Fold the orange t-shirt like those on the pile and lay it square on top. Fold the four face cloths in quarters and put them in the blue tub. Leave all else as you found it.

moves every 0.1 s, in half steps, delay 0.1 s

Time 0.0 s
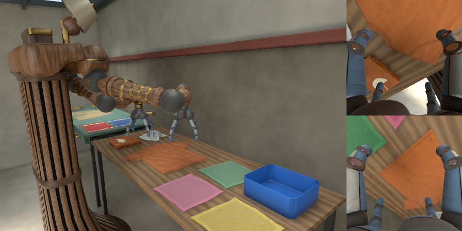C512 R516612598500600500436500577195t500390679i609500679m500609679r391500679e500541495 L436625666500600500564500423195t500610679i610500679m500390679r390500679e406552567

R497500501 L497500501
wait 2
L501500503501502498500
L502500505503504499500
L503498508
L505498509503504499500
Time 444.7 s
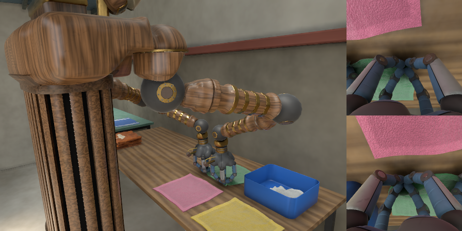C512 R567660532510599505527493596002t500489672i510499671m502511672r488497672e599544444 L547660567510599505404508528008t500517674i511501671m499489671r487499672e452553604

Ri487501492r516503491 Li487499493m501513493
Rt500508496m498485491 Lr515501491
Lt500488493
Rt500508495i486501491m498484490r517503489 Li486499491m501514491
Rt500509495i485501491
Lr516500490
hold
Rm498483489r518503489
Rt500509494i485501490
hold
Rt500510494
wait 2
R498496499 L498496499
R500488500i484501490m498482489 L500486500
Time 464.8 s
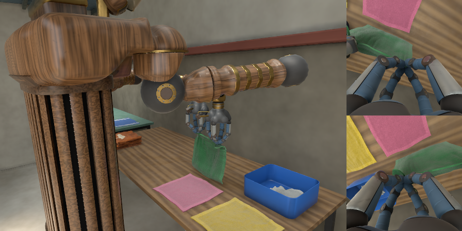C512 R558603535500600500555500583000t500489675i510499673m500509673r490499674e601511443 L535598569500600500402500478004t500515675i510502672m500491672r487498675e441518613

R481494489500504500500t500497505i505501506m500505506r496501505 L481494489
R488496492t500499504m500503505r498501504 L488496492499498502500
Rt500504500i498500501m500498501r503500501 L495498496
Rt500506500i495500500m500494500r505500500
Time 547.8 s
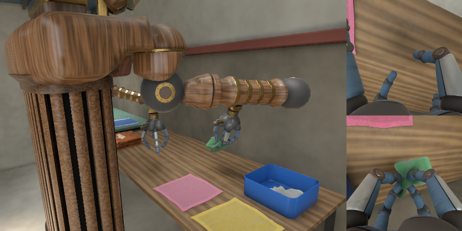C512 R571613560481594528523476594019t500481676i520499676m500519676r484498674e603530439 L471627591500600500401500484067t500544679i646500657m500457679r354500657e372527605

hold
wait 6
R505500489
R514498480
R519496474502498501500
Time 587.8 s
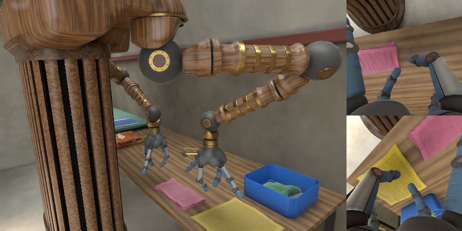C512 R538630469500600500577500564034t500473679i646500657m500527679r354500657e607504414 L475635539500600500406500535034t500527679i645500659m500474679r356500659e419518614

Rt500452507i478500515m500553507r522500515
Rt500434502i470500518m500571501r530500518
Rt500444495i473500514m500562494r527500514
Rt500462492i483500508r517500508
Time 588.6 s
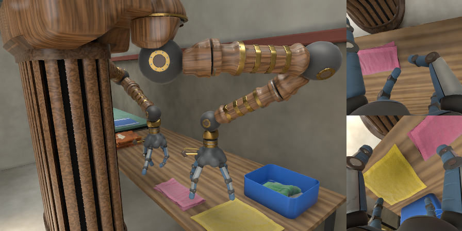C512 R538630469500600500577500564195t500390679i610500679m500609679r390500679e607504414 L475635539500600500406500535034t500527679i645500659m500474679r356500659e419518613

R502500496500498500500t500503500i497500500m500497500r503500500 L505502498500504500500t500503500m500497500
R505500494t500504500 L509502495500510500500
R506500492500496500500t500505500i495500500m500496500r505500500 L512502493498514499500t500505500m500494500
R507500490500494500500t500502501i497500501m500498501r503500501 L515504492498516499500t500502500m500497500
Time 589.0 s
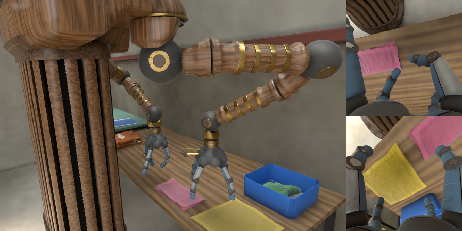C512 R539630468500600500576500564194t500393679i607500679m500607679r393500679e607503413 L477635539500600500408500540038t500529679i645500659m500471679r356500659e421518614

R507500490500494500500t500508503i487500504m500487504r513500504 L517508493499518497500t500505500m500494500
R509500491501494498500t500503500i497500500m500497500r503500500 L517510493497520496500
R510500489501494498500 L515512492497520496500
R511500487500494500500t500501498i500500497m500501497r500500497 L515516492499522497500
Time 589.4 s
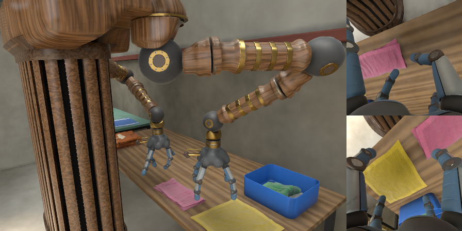C512 R541629466500600500573500568180t500399680i599500681m500599681r401500681e607501412 L481636538502600498415503552049t500534679i645500659m500466679r356500659e426517613

R511500487500494500500i499500498r501500498 L517520493499524497500
R512502488500492500500t500505499i497500499m500496499r503500499e499498479 L515522492497524496500
R511500486500492500500t500504500i496500500m500496500r504500500e497506470 L512526493497524496500
R511500486500492500500t500506500i495500500m500495500r505500500e499504466 L512528490497524496500
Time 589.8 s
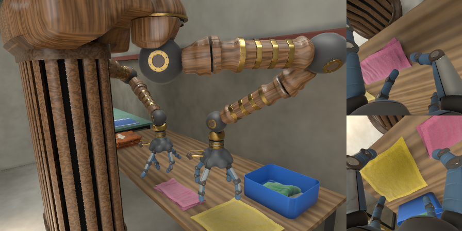C512 R544629464500600500569500572176t500402679i598500679m500598679r402500679e607499408 L484641536503600496425505566050t500535679i645500659m500465679r356500659e432517613

R513500486500492500500t500502500i495500500m500495500r505500500e499502466 L511530492497524496500
R516500486500492500500t500504500i495500500m500495500r505500500e497502465 L508530493497522496500
R514500485500490500500t500507500i495500500m500495500r505500500e496502467 L506534492499518497500
R514500485500490500500t500509500i495500500m500495500r505500500e495502469 L504538491499512497500
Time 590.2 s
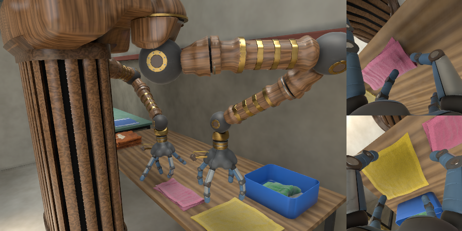C512 R547629461500600500565500576166t500407679i592500679m500593679r408500679e606499400 L487647535505600494438508578050t500535679i645500659m500465679r356500659e437518612

R514500485500490500500t500507500i495500500m500495500r505500500e498488477 L504544493500506500500
R514500485500492500500t500502500i495500500m500495500r505500500e499480484 L502548496500502500500
R514500485500492500500t500504500i494500500m500495500r506500500e496488480 L500544496e488544492
R517500484500490500500t500502500i494500500m500495500r506500500e496496471 L498532499t500498500m500503500r498500498e468548493
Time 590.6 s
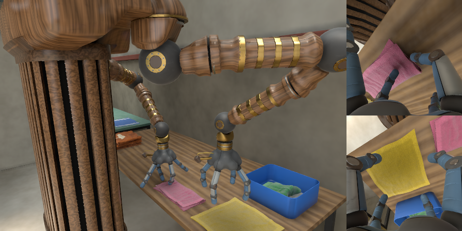C512 R551629458500600500559500581153t500415679i587500679m500587679r413500679e606498395 L488657533505600493442508581050t500535679i645500659m500465679r356500659e440525610

R515500483501490498500t500506500i494500500m500495500r506500500e493498468 L499518497t500496499i501500499m500506498r499500499e473534496
R515500483501490498500t500503500i494500500m500495500r506500500e493498468 L502508496499500497500t500492497i497500502m500513495r502500502e490514497
R517500484498490499500t500507500i494500500m500495500r506500500e493500468 L503508495t500486494i494500505m500521490r505500504e498508499
R519500485498490499500t500503500i494500500m500495500r506500500e494498471 L503506495t500483491i492500507m500526486r508500506
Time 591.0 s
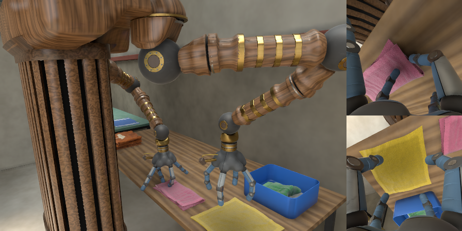C512 R555629454500600500552500585142t500420679i580500679m500581679r420500679e605497388 L488660533505600493442509581037t500528677i641500662m500472676r358500661e436531609

R517498484500490500500t500506500i495500500m500495500r505500500e492496471 L502502496498500499500i493500505m500520490r508500506
R515498483500490500500t500503500i495500500m500495500r505500500e492498467 L502500496496500498500t500492496i495500504r506500504
R515500483500490500500t500506500i495500500m500495500r505500500e492498467 L501502494t500496500i495500503m500505499r502500501
R514500485500490500500t500503500i495500500m500495500r505500500e492498471 L501500494t500495500i494500504
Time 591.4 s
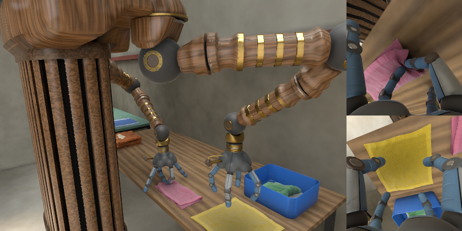C512 R559628451500600500545500589131t500425679i574500679m500576679r426500679e603496381 L489660532506599491442511581005t500516670i633500669m500491667r372500672e436532609

R516500486500490500500t500504500i495500500m500495500r505500500e491500473 L500500496497500496500t500493498m500507498r498500498
R514498485500490500500t500505500i495500500m500495500r505500500e491498469 L502500496t500489496i494500503m500511496
R514500485501490498500i495500500m500495500r505500500e490502471 L502502496496500498500t500490497i496500502m500509498
R514502485501492498500t500505500i495500500m500495500r505500500e491500473 L503502495496500498500t500491498i497500502m500507499r495500497
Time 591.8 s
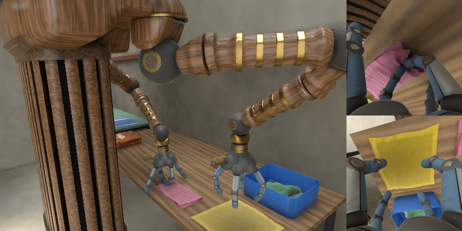C512 R562628448500600500538500592119t500431679i568500679m500570679r432500679e601496374 L489660531507599490442513581003t500515674i625500673m500492670r377500675e435532609

R514500485500492500500t500505500i495500500m500495500r505500500e493492483 L502502496t500493498i495500502m500505499
R514500485500492500500t500505500i495500500m500495500r505500500e495486488 L500502496497500496500t500492497i496500502m500506498
R513500486500492500500t500505500i495500500m500495500r505500500e494490486 L500504496495500496500i498500501m500508497
R513500486500492500500t500505500i495500500m500495500r505500500e490502480 L500504496495500497500t500490495i497500501m500511494r498500498
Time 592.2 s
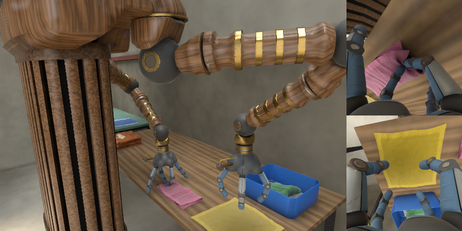C512 R566628445500600500532500595108t500437679i562500679m500565679r438500679e599494370 L490660530509599487442516580003t500513676i620500675m500491673r373500672e434532609

R512498488500492500500t500505500i495500500m500495500r505500500e489506477 L503504495495500497500t500487492m500517489
R511500487500492500500t500505500i495500500m500495500r505500500e490506480 L503506495494500495500t500486491i498500501m500518488
R511500487500492500500t500505500i495500500m500495500r505500500e492500485 L500506496494500495500i497500501
R510500489501494498500t500505500i495500500m500495500r505500500 L499504497494500495500r495500497
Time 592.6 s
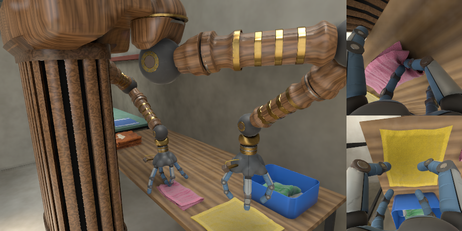C512 R569627442499600500526500597097t500443679i557500679m500559679r443500679e597494365 L491660529512598483443521579001t500512676i618500676m500491674r376500674e431532609

R510500489501494498500t500505500i495500500m500495500r505500500e494496490 L499504497
R509500491500494500500t500505500i495500500m500495500r505500500e493502488
R509500491500494500500t500505500i495500500m500495500r505500500e494502490
R507500490500496500500t500505500i495500500m500495500r505500500e495496496
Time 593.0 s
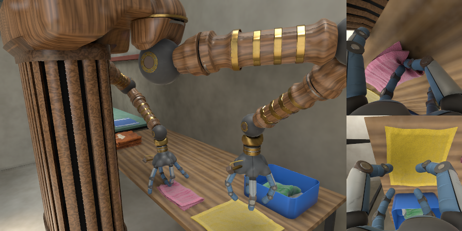C512 R571627440500600500521500598085t500449679i551500679m500553679r449500679e596494361 L491660529514597481443523579001t500512675i615500677m500491674r372500672e429533610

R506500492500496500500t500505500i495500500m500495500r505500500e497494496
R504500495500496500500i496500500m500495500r504500500e498496499
R502500496t500501500i499500500m500498500r501500500e500496504
Rt500506498i492500498m500492498r508500498e501498503
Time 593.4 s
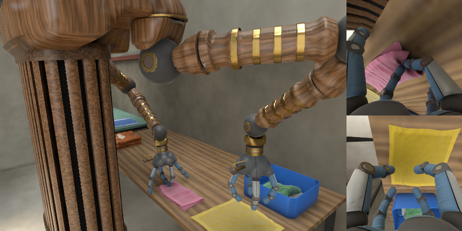C512 R573627439500600500518500598073t500455679i546500679m500548679r454500679e595493360 L491660529514597481443523579001t500512675i615500677m500491674r371500671e429533610

Rt500501500i499500500m500498500r501500500
Rt500503499i496500499m500496499r504500499
Rt500497501i503500501m500501501r497500501
L498496499
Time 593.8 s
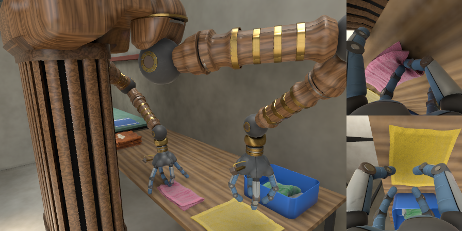C512 R573627439500600500518500598067t500457678i543500678m500544678r457500678e595492360 L491660529514597481443523579001t500512675i615500677m500491674r371500671e429533610

L499486497
L500480496
L501474494
L504468491
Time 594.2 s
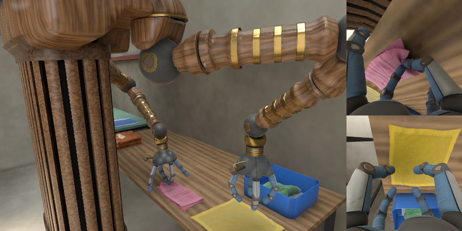C512 R573627439500600500518500598070t500455679i545500679m500545679r455500679e595492360 L491656528514597481443523579001t500512675i615500677m500491674r371500671e429531610

L507468490
L508468484501500503500
L512466479505500504500
L517466475508500506500
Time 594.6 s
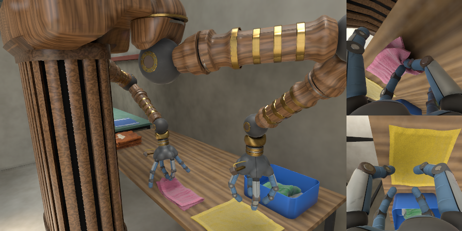C512 R573627439500600500518500598070t500455679i545500679m500545679r455500679e595492360 L493649526512598482443522579001t500512675i615500677m500492674r371500671e431527611

L518470471511500505500
L511484481507500504500
L502496492
hold
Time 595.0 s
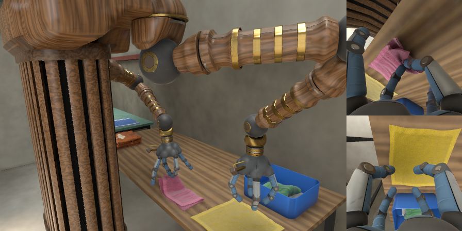C512 R573627439500600500518500598070t500455679i545500679m500545679r455500679e595492360 L496643522509599488442515580000t500512675i615500677m500492673r371500671e441527609

L498500499500500500500
hold
hold
L497502501
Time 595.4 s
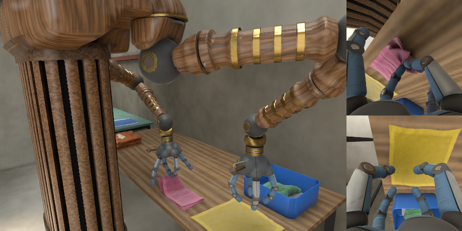C512 R573627439500600500518500598070t500455679i545500679m500545679r455500679e595492360 L496643521509599488442515580000t500512675i615500677m500492673r371500671e442527609

hold
L497502501
L497504501
hold
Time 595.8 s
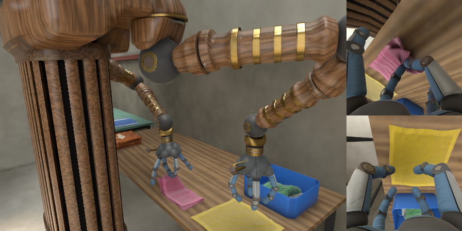C512 R573627439500600500518500598070t500455679i545500679m500545679r455500679e595492360 L496644522509599487442515580000t500512675i615500677m500492673r371500671e441527609

hold
hold
L511490483508500506500
L524482465516500512500
L531482455520500514500
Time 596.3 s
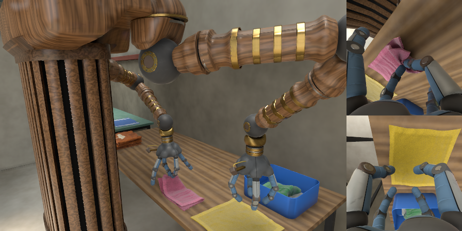C512 R573627439500600500518500598070t500455679i545500679m500545679r455500679e595492360 L497643521507599490442513580000t500512675i615500677m500492673r371500671e445527608

L530488452522500515500
L529494454522500515500
L529500454522502515500e617512428
L528508456521502512500e606514425
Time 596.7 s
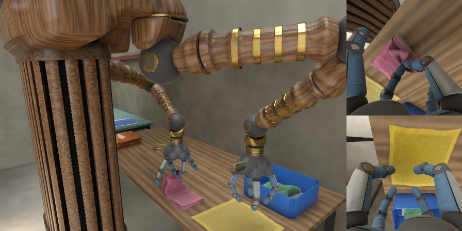C512 R573627439500600500518500598070t500455679i545500679m500545679r455500679e595492360 L504640512496600505441494581000t500512675i615500677m500492673r371500671e470530597

L527514458517500511500e583520429
L525518463512500508500e561522439
R497500501 L517522470508500506500e543520452
L508514484505500503500
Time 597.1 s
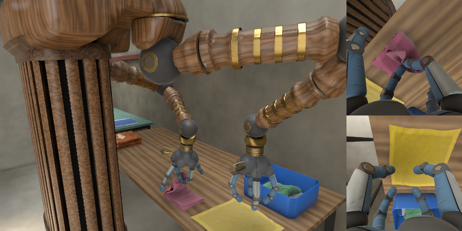C512 R573627439500600500518500598070t500455679i545500679m500545679r455500679e595492360 L510642503487598517443479579000t500512676i615500677m500492673r371500671e489534582

L503504495
hold
L497502501
L498502499
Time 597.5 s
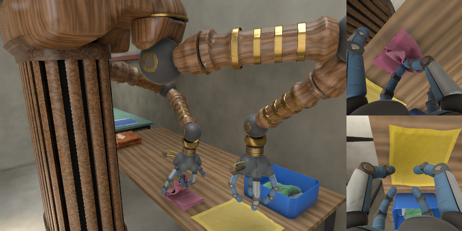C512 R573627439500600500518500598070t500455679i545500679m500545679r455500679e595492360 L511644501486597520443476579000t500512676i615500677m500492673r371500671e492536579

L503502495
L509504486
L513506482
L515508478
